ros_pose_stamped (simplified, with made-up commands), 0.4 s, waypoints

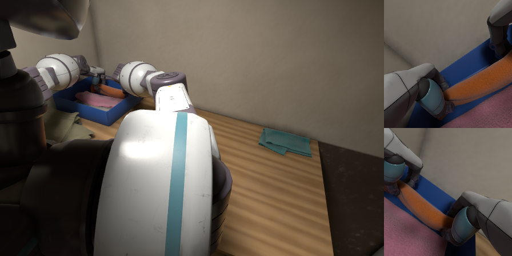R 1023 110 43, 21 6 -98, 97 -12 20, 16, tips 22 38 153, 29 73 154, 6 74 155. L 1090 296 44, 22 4 -98, -95 23 -20, 17, tips 21 -35 154, 29 -73 155, 6 -73 155. Base. Camera -145 -204 683, 81 -5 -58, 1 -100 9
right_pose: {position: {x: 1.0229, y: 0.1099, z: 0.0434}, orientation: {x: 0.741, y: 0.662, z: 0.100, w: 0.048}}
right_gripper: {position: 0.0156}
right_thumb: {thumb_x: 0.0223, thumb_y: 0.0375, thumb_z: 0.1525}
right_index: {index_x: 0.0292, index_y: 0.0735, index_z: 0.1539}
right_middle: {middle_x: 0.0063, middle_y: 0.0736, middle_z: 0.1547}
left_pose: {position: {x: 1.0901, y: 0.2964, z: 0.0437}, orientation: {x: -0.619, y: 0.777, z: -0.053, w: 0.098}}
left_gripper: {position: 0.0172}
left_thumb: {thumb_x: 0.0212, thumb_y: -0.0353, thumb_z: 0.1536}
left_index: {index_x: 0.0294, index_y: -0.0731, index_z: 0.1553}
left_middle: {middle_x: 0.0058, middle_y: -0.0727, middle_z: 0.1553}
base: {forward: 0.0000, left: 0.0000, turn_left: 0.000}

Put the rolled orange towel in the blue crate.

right_pose: {position: {x: 1.0229, y: 0.1100, z: 0.0436}, orientation: {x: 0.741, y: 0.662, z: 0.100, w: 0.048}}
right_gripper: {position: 0.0456}
right_thumb: {thumb_x: 0.0213, thumb_y: 0.0216, thumb_z: 0.1532}
right_index: {index_x: 0.0298, index_y: 0.0944, index_z: 0.1546}
right_middle: {middle_x: 0.0062, middle_y: 0.0906, middle_z: 0.1541}
left_pose: {position: {x: 1.0903, y: 0.2967, z: 0.0437}, orientation: {x: -0.619, y: 0.777, z: -0.053, w: 0.098}}
left_gripper: {position: 0.0466}
left_thumb: {thumb_x: 0.0212, thumb_y: -0.0207, thumb_z: 0.1532}
left_index: {index_x: 0.0295, index_y: -0.0943, index_z: 0.1545}
left_middle: {middle_x: 0.0057, middle_y: -0.0919, middle_z: 0.1541}
